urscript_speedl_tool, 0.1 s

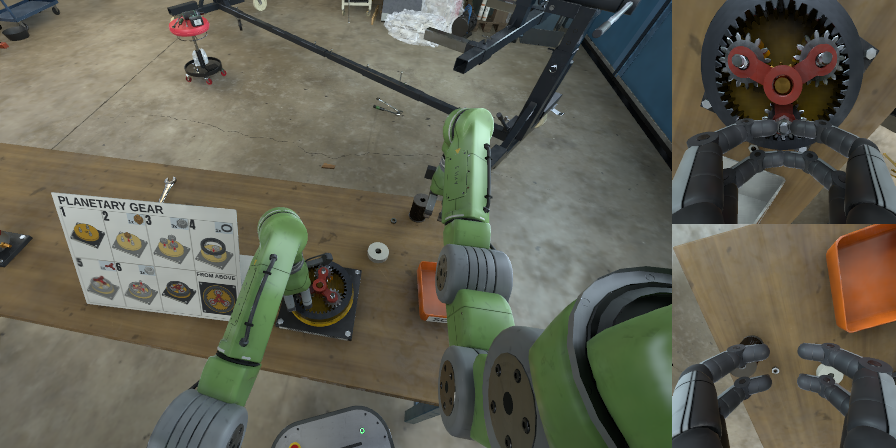R 266 618 519, 0 100 0, -37 0 -93, 27, tips 19 -21 131, 18 21 131, -18 22 131, -18 -21 130. L -95 678 303, 0 100 0, 29 0 -96, 11, tips 19 13 130, 18 -14 130, -18 -5 130, -18 5 129. Base. Head -13 53. Camera 749, 0 80 60, 100 0 0

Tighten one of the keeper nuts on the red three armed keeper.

speedl(in_tool([0.000, 0.000, 0.000, 0.00, 0.00, 0.00]), a=5) # right
rq_move(201) # right
set_thumb([0.000, 0.000, 0.000]) # right
set_index([0.000, 0.000, 0.000]) # right
set_middle([0.000, 0.000, 0.000]) # right
set_ring([0.000, 0.000, 0.000]) # right
speedl(in_tool([-0.002, -0.009, 0.001, 0.00, 0.00, 0.44]), a=5) # left
rq_move(255) # left
set_thumb([0.001, -0.017, 0.002]) # left
set_index([0.000, 0.012, 0.001]) # left
set_middle([0.000, 0.000, 0.000]) # left
set_ring([0.000, -0.010, 0.003]) # left
set_base([0.000, 0.000, 0.00])
set_head([0.00, 0.00])
